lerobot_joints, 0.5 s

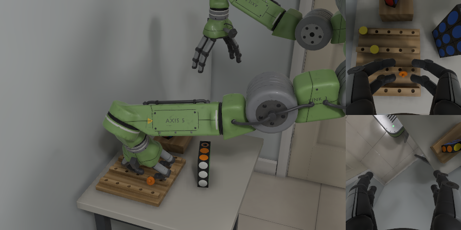R joints 9 -26 86 54 116 153 57, 460 -260 967, 0 0 -100, 65 76 0, 126, tips 18 -74 147, 18 74 147, -18 74 147, -18 -74 147. L joints 11 -7 71 20 63 -111 22, 517 166 831, -2 -47 -88, -100 4 0, 30, tips 18 23 131, 18 -23 131, -18 -23 131, -18 23 131. Torso joints 740. Base. Camera 156 949 1518, 31 -80 -52, -94 -35 -2
{"right_j1.pos": 9.4, "right_j2.pos": -26.0, "right_j3.pos": 86.4, "right_j4.pos": 54.4, "right_j5.pos": 116.0, "right_j6.pos": 152.7, "right_j7.pos": 57.4, "right_grip.pos": 100, "right_thumb_x.pos": 18.4, "right_thumb_y.pos": -73.8, "right_thumb_z.pos": 146.7, "right_index_x.pos": 18.4, "right_index_y.pos": 73.7, "right_index_z.pos": 146.7, "right_middle_x.pos": -18.4, "right_middle_y.pos": 73.7, "right_middle_z.pos": 146.7, "right_ring_x.pos": -18.4, "right_ring_y.pos": -73.7, "right_ring_z.pos": 146.7, "left_j1.pos": 11.1, "left_j2.pos": -6.6, "left_j3.pos": 70.8, "left_j4.pos": 20.2, "left_j5.pos": 63.4, "left_j6.pos": -111.4, "left_j7.pos": 21.8, "left_grip.pos": 24, "left_thumb_x.pos": 18.3, "left_thumb_y.pos": 22.9, "left_thumb_z.pos": 130.8, "left_index_x.pos": 18.4, "left_index_y.pos": -22.7, "left_index_z.pos": 130.6, "left_middle_x.pos": -18.4, "left_middle_y.pos": -23.0, "left_middle_z.pos": 130.6, "left_ring_x.pos": -18.4, "left_ring_y.pos": 23.0, "left_ring_z.pos": 130.6, "t1.pos": 740.2, "forward.pos": 0.0, "left.pos": 0.0, "turn_left.pos": 0.0}

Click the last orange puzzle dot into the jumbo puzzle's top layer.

{"right_j1.pos": 9.4, "right_j2.pos": -26.0, "right_j3.pos": 86.4, "right_j4.pos": 54.4, "right_j5.pos": 116.0, "right_j6.pos": 152.7, "right_j7.pos": 57.4, "right_grip.pos": 100, "right_thumb_x.pos": 18.4, "right_thumb_y.pos": -73.8, "right_thumb_z.pos": 146.7, "right_index_x.pos": 18.4, "right_index_y.pos": 73.6, "right_index_z.pos": 146.7, "right_middle_x.pos": -18.4, "right_middle_y.pos": 73.6, "right_middle_z.pos": 146.7, "right_ring_x.pos": -18.4, "right_ring_y.pos": -73.6, "right_ring_z.pos": 146.7, "left_j1.pos": 11.0, "left_j2.pos": -5.1, "left_j3.pos": 66.9, "left_j4.pos": 20.3, "left_j5.pos": 61.7, "left_j6.pos": -108.2, "left_j7.pos": 19.1, "left_grip.pos": 24, "left_thumb_x.pos": 18.1, "left_thumb_y.pos": 23.0, "left_thumb_z.pos": 131.1, "left_index_x.pos": 18.4, "left_index_y.pos": -22.5, "left_index_z.pos": 130.5, "left_middle_x.pos": -18.4, "left_middle_y.pos": -22.8, "left_middle_z.pos": 130.9, "left_ring_x.pos": -18.4, "left_ring_y.pos": 22.6, "left_ring_z.pos": 130.9, "t1.pos": 740.2, "forward.pos": 0.0, "left.pos": 0.0, "turn_left.pos": 0.0}
